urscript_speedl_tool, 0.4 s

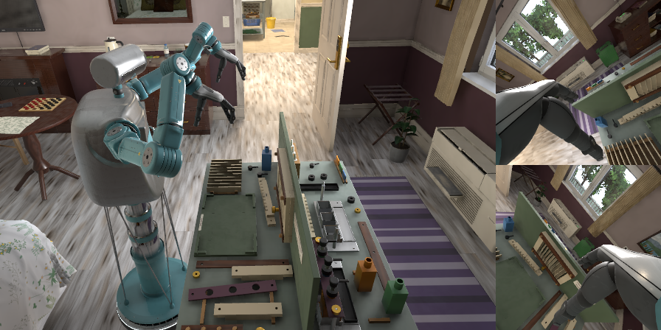R -124 486 1043, 0 100 0, 97 0 26, 96, tips 15 -12 123, 21 106 124, 4 106 125. L -85 482 1472, 0 100 0, -97 0 -26, 96, tips 15 12 123, 21 -106 124, 4 -106 125. Base. Camera 1050, -1 54 84, 100 2 0

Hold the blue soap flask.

speedl(in_tool([-0.007, 0.035, 0.117, -0.11, 0.02, -0.30]), a=5) # right
rq_move(36) # right
set_thumb([0.000, 0.031, 0.003]) # right
set_index([0.000, -0.028, 0.003]) # right
set_middle([0.000, -0.031, 0.000]) # right
speedl(in_tool([0.000, 0.000, 0.000, 0.00, 0.00, 0.00]), a=5) # left
rq_move(35) # left
set_thumb([0.000, -0.028, 0.003]) # left
set_index([0.000, 0.029, 0.003]) # left
set_middle([0.000, 0.031, 0.000]) # left
set_base([0.000, 0.000, 0.000])
